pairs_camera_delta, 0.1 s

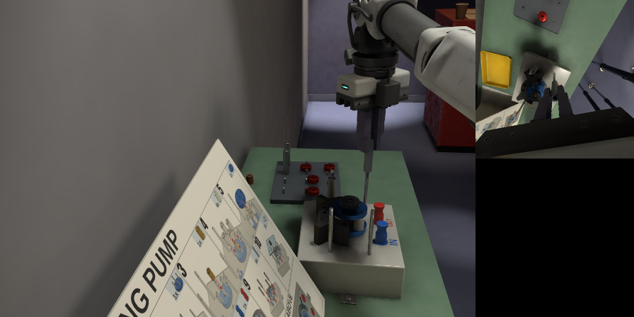R 223 -26 801, 5 92 40, 90 -21 38, 13. Base. Camera 1348, -5 -91 -40

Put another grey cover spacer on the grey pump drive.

position x=+0 y=+5 z=+3 rotation rx=+0.1 ry=+0.0 rz=+0.0 grip=-13 | base forward=+0 left=+0 turn_left=+0.0
